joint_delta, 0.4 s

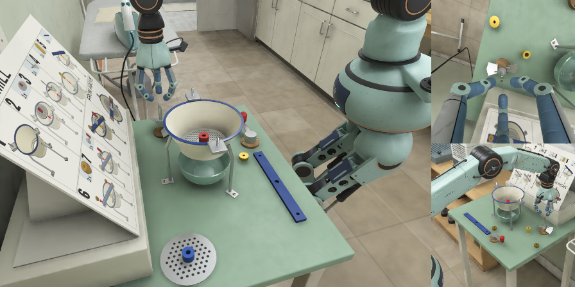R joints -19 55 53 -3 65 -83, 614 214 875, -1 -1 -100, -22 98 0, 30, tips 0 -23 146, 20 11 147, -20 11 146. Torso joints 266. Camera 392 900 1263, 7 -78 -62, -99 -10 2

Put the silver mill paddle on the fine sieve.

R501508505498485502499t500501500i500500500m500500500
